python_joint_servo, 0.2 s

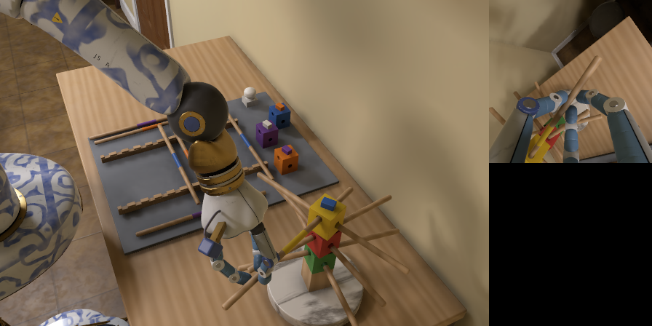R joints 27 20 -12 107 -14 33 -140, 444 -352 225, 15 -38 -91, -36 84 -41, 15, tips 0 -13 148, 13 9 147, -14 9 147. Torso joints 574. Base. Camera 272 -706 807, 29 67 -68, 92 -40 0
arm.servo_j([0.466, 0.355, -0.212, 1.860, -0.244, 0.584, -2.443])
arm.gripper.move(0.015)
arm.move_thumb(0.000, -0.013, 0.148)
arm.move_index(0.013, 0.009, 0.147)
arm.move_middle(-0.014, 0.009, 0.147)
torso.move(0.574)
base.move(0.000, 0.000, 0.000)

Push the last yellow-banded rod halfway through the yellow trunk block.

arm.gripper.move(0.000)
arm.move_thumb(0.000, -0.004, 0.144)
arm.move_index(0.013, 0.003, 0.145)
arm.move_middle(-0.013, 0.003, 0.145)
